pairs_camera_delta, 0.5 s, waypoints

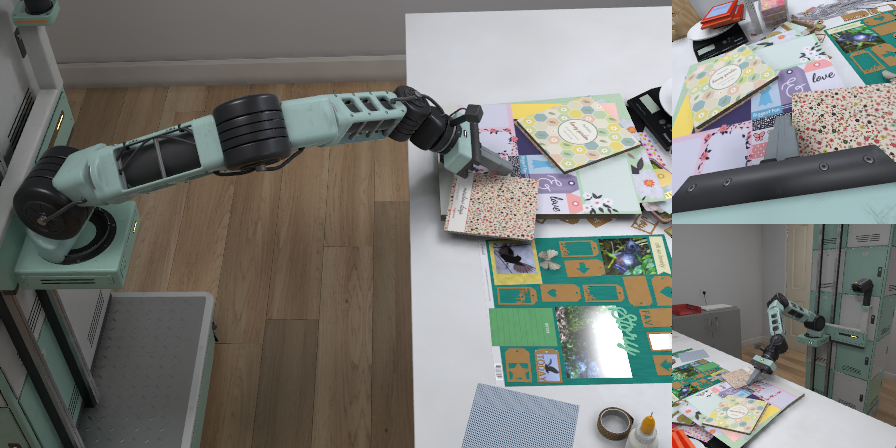R 305 -102 1735, 85 40 35, -5 72 -69, 0. Camera 1220, -6 -70 -71

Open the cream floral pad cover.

position x=-20 y=+22 z=-60 rotation rx=-0.5 ry=+0.1 rz=+0.4
